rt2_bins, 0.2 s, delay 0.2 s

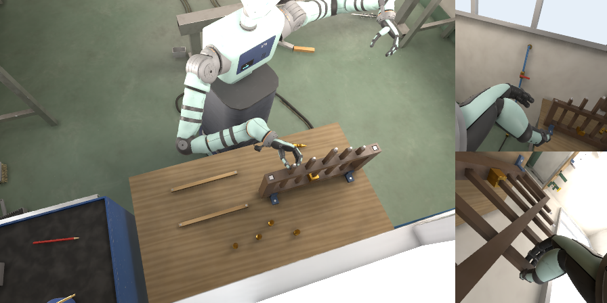R 557 -189 276, 91 -42 -1, 42 91 6, 11, tips 10 26 105, 18 49 103, 3 51 103. L 408 387 384, 22 -84 -50, -97 -26 0, 56, tips 13 -5 104, 18 -74 106, 4 -74 105. Base. Camera 710 -614 1224, -33 26 -91, 60 80 1

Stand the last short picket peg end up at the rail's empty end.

0 128 128 120 128 128 128 255 128 128 128 128 128 128 128 128 128 128 128 128 128 128 128 77 128 128 128 128 128 128 128 128 128 128 128 128
